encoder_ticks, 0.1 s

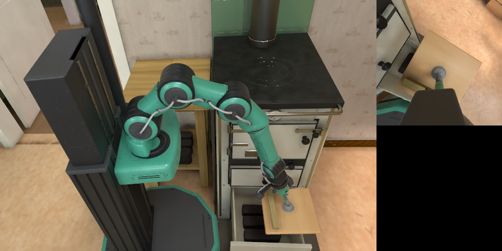R joints 4 46 53 61 51 0 -84, 553 -38 466, 34 -3 -94, 45 -87 19, 0. Torso joints 515. Camera 213 -630 1493, -3 74 -68, 100 -3 -8
2097,2573,2651,2743,2627,2043,1091,0,515

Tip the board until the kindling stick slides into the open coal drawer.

2082,2589,2829,2514,2619,2034,1113,0,515
